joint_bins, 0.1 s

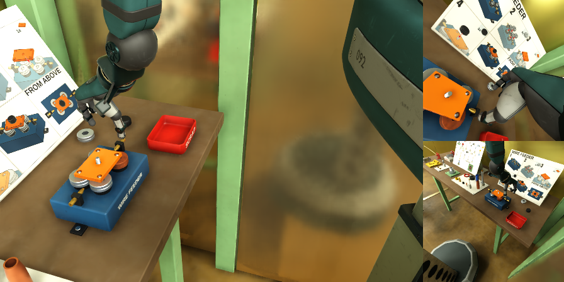R joints 49 68 101 -28 -14, 430 -413 105, -7 -14 -99, 80 -61 3, 42, tips 15 7 124, 15 86 125, 7 43 74. Torso joints 875. Base. Camera 294 201 523, -10 -79 -61, -99 13 0

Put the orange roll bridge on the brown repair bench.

121 125 137 122 122 111 128 128 128 128 128 128 128 128 128 128 128 128 128
